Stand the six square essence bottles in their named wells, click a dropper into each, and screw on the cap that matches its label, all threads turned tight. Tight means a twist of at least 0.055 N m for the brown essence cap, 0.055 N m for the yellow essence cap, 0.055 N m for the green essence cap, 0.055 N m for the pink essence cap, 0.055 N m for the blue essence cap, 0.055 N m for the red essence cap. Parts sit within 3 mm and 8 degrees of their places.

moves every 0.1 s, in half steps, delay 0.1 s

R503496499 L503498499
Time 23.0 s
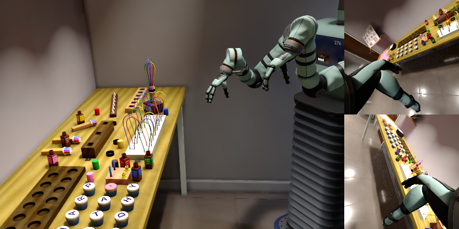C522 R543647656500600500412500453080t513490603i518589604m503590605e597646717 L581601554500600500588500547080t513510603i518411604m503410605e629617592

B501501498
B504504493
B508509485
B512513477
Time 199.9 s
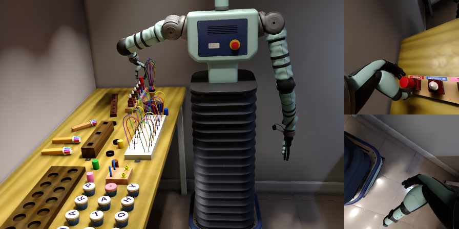C522 R639758713469570436534572561080t513490603i518589604m503590605e630647694 L439665823486598484434479428035t513485604i520436605m506437605e429599745

L501498498501402498500
L501498498500400500500
L500496500500400500500
L501498498500400500500
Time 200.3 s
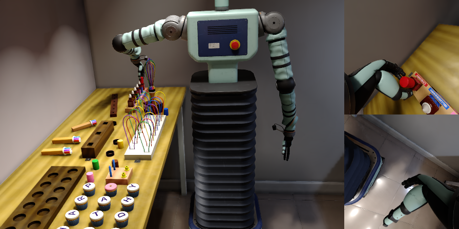C522 R639758713469570436534572561080t513490603i518589604m503590605e630647694 L439666823501598479502479402035t513485604i520436605m506437605e426593742

L500500500502406501500
L500498500502442501500
hold
L501498498500496500500
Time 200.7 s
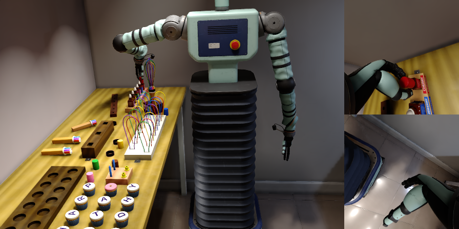C522 R639758713469570436534572561080t513490603i518589604m503590605e630647694 L439666823509598482544480413035t513485604i520436605m506437605e426594743

hold
hold
L503498499500502500500t500498500i500502500m500503500
L503502499500504500500t500492500i500508500m500505500
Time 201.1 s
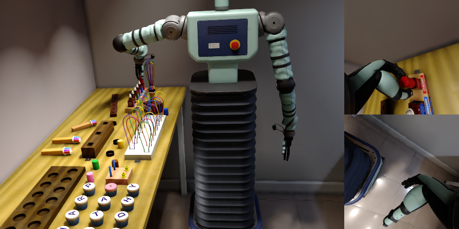C522 R639758713469570436534572561080t513490603i518589604m503590605e630647694 L439666823509598482544480413034t513484604i520437605m506438605e426594743

L501500498500506500500t500493500i500510500m500505500
L501498498500512500500t500496500i500505500m500505500
L503496499500524500500t500497500i500502500m500505500
L503496499500540500500t500498500m500501500
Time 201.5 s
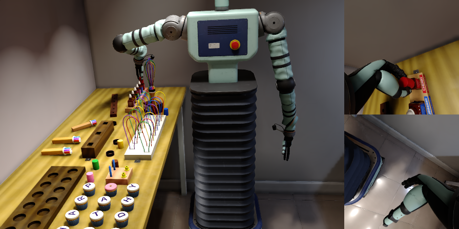C522 R639758713469570436534572561080t513490603i518589604m503590605e630647694 L439667823508598481537480410023t513479604i520443605m506443605e426594742

L503498499500564500500t501493498i499504499m500502499
L503498499500582500500t501488497i499507498m500504498
L503496499500590500500t501488497
L503496499500592500500t501488497i499508498m500506498
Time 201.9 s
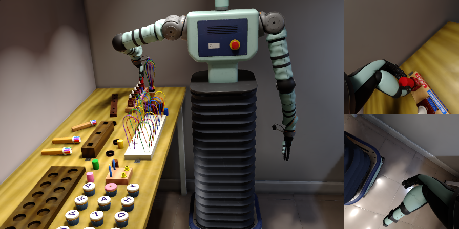C522 R639758713469570436534572561080t513490603i518589604m503590605e630647694 L439667823496598480479479404020t513477604i520444605m506444605e426593743

L503496499500592500500i499508498
L504496498500592500500
L505496496501594498500t500488497
L503496495500594500500
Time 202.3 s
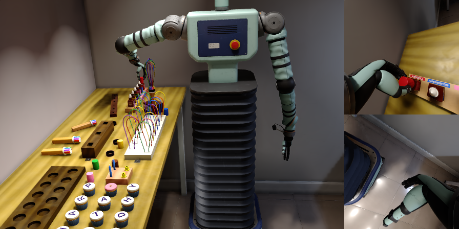C522 R639758713469570436534572561080t513490603i518589604m503590605e630647694 L439667823485598488422480441019t515477604i520444605m505445605e430599748

L503498495502592501500
L503498495500586500500t494488496
L503496495499554502500t490488496m500502499
L501496496499520502500
